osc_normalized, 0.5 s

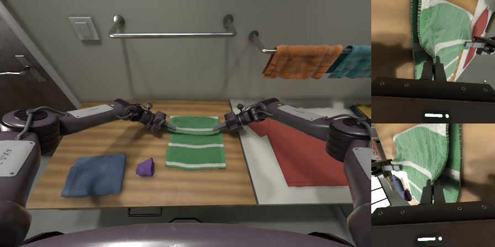R 587 -156 815, 1 80 -60, -1 -60 -80, 3. L 589 66 816, 1 -79 -61, 1 -61 79, 3. Base. Head 0 52. Camera 133 0 1451, 61 0 -79, 0 -100 0

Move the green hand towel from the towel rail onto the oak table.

[-0.020, 0.000, -0.035, -0.011, 0.003, 0.015, 1.00, -0.019, -0.002, -0.038, 0.018, -0.012, -0.013, 1.00, 0.000, 0.000, 0.000, 0.000, 0.000]
